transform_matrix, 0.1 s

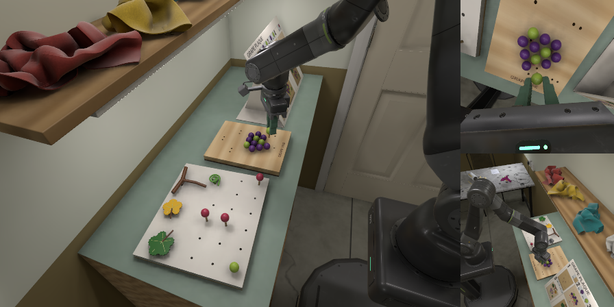R 494 -223 91, 0 0 -100, 52 -85 0, 19. Base. Camera 356 394 583, 31 -66 -69, -93 -37 -6
matrix: 0.855 0.519 -0.001 0.494 0.519 -0.855 0.001 -0.223 0.000 -0.002 -1.000 0.091; gripper: 0.019
base: 0.000 0.000 0.000

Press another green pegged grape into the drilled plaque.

matrix: 0.855 0.519 -0.001 0.495 0.519 -0.855 0.002 -0.223 0.000 -0.002 -1.000 0.083; gripper: 0.000
